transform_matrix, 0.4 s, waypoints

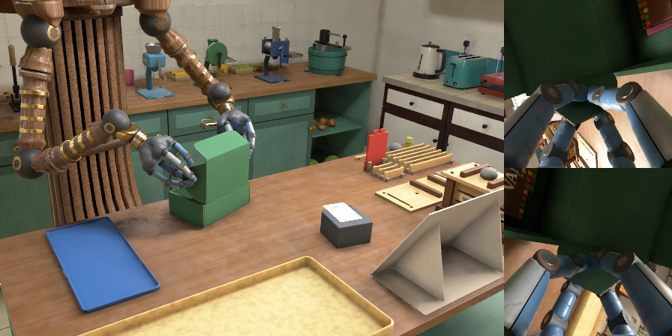R 700 -131 171, 69 43 -57, 72 -39 57, 2, tips 0 -11 177, 11 -2 178, 0 10 178, -12 1 177. L 678 137 171, 75 -32 -58, -65 -50 -57, 2, tips 0 10 177, 11 1 178, 0 -11 177, -11 -2 178. Base. Camera 1764 -1063 807, -61 69 -39, 75 67 2
right matrix: -0.023 0.719 0.695 0.700 0.812 -0.392 0.432 -0.131 0.583 0.574 -0.575 0.171; gripper: 0.002; thumb: 0.000 -0.011 0.177; index: 0.011 -0.002 0.178; middle: 0.000 0.010 0.178; ring: -0.012 0.001 0.177
left matrix: 0.102 -0.651 0.752 0.678 -0.806 -0.498 -0.321 0.137 0.584 -0.573 -0.576 0.171; gripper: 0.002; thumb: 0.000 0.010 0.177; index: 0.011 0.001 0.178; middle: 0.000 -0.011 0.177; ring: -0.011 -0.002 0.178
base: 0.000 0.000 0.000

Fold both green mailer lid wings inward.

right matrix: 0.190 0.591 0.784 0.694 0.792 -0.564 0.233 -0.120 0.580 0.577 -0.576 0.172; gripper: 0.000; thumb: 0.000 0.014 0.158; index: -0.030 0.002 0.144; middle: 0.000 -0.028 0.146; ring: 0.025 -0.003 0.147
left matrix: 0.312 -0.492 0.813 0.674 -0.755 -0.648 -0.102 0.126 0.577 -0.581 -0.574 0.171; gripper: 0.000; thumb: 0.000 -0.014 0.158; index: -0.027 -0.002 0.146; middle: 0.000 0.025 0.148; ring: 0.028 0.003 0.146
